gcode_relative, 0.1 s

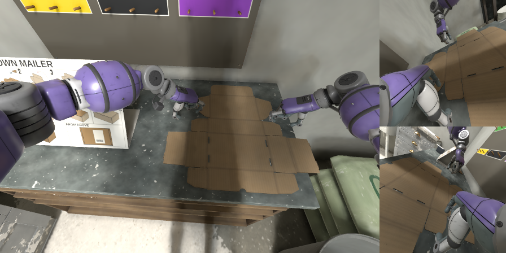R 521 -360 39, 1 5 -100, 26 96 5, 34, tips 16 12 111, 15 80 110, 6 43 74, -10 40 66. L 558 -10 59, 1 -4 -100, -31 95 -4, 38, tips 16 -9 116, 15 -81 113, 6 -44 74, -10 -40 66. Base. Head -2 54. Camera 145 -2 558, 58 -2 -81, -3 -100 0

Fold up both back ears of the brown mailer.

T1 G91 G1 X0.0 Y0.0 Z0.0 A0.0 B0.0 C0.0 S27.6
T1 M100 (thumb) 0.0 3.4 4.2
T1 M100 (index) 1.1 -4.2 1.4
T1 M100 (middle) 0.0 0.0 -2.1
T1 M100 (ring) 0.0 0.0 -2.1
T2 G91 G1 X-1.8 Y-6.0 Z-7.1 A0.1 B-0.2 C-3.8 S31.5
T2 M100 (thumb) -0.2 -1.7 -1.8
T2 M100 (index) -0.3 0.9 -1.5
